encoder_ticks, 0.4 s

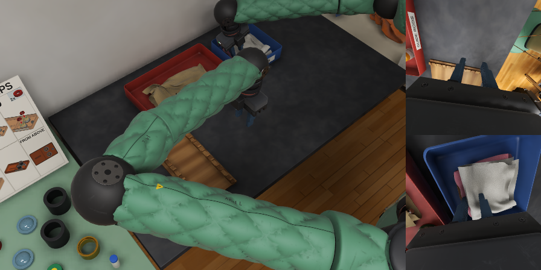R joints 87 25 -96 77 79 -95 52, 919 -122 46, 0 -28 -96, 1 -96 28, 25. L joints 107 45 -108 125 96 -78 -12, 617 125 153, 0 0 -100, -100 0 0, 36. Torso joints 663. Base. Camera 106 683 1091, 46 -37 -81, -62 -78 0
3038,2328,957,2921,2945,967,2643,25,3267,2556,821,3472,3143,1159,1915,36,663,0,0,2048

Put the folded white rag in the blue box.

3040,2323,960,2920,2947,961,2646,28,3267,2556,821,3472,3143,1159,1915,36,663,0,0,2048
